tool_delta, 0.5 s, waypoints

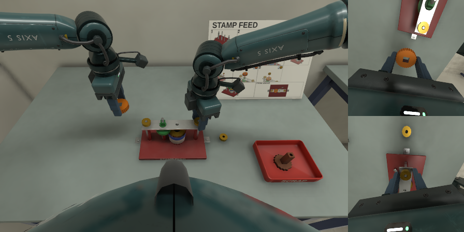R 76 401 317, 1 100 1, 29 0 -96, 36. L -161 356 343, 0 100 0, 1 0 -100, 49. Base. Head 0 50. Camera 512, 0 77 64, 100 0 0

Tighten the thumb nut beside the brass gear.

R500499499500500419501 L500500500500500500491 B500500500
